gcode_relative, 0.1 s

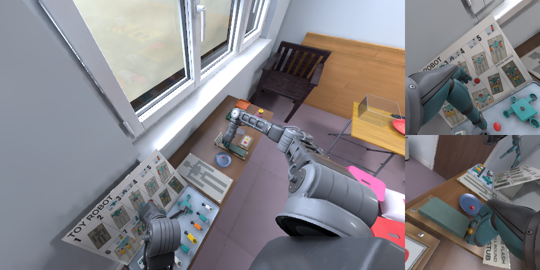R 343 -571 29, 0 0 -100, 0 100 0, 12, tips 15 28 125, 15 65 125, 7 43 74, -10 40 66. L 389 -17 179, 0 0 -100, -100 0 0, 96, tips 15 12 123, 21 -106 124, 4 -106 125, -13 -107 122. Base. Camera 202 -61 812, 34 -49 -80, -82 -57 0

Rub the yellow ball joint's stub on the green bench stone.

T1 G91 G1 X0.0 Y0.0 Z0.0 A0.0 B0.0 C0.0 S3.8
